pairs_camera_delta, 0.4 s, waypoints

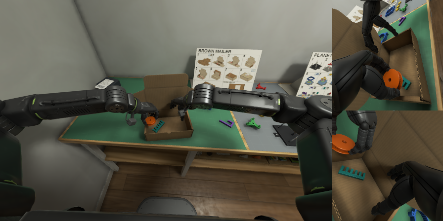R 53 11 546, -5 65 75, -53 -66 54, 75, tips 13 -4 104, 17 84 105, 3 83 105, -10 83 102, -23 83 89. L -69 44 519, 4 66 75, -82 45 -36, 36, tips 12 -9 104, 18 -57 105, 3 -58 106, -11 -51 102, -23 -52 92. Base. Head 2 47. Camera 525, 0 -68 -73

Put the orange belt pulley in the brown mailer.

R: position x=+86 y=-8 z=-2 rotation rx=-0.3 ry=+13.0 rz=+15.6 grip=-1 thumb thumb_x=+0 thumb_y=-1 thumb_z=+0 index index_x=+0 index_y=+0 index_z=+0 middle middle_x=+0 middle_y=+0 middle_z=+0 ring ring_x=+0 ring_y=-1 ring_z=+0 little little_x=+0 little_y=+1 little_z=+0 | L: position x=+60 y=+37 z=+45 rotation rx=-0.3 ry=+2.5 rz=+3.3 grip=-15 thumb thumb_x=+1 thumb_y=-20 thumb_z=-3 index index_x=-1 index_y=+11 index_z=-3 middle middle_x=+1 middle_y=+8 middle_z=-3 ring ring_x=+0 ring_y=+2 ring_z=-1 little little_x=+0 little_y=+0 little_z=+0 | base forward=+0 left=+0 turn_left=+0.0
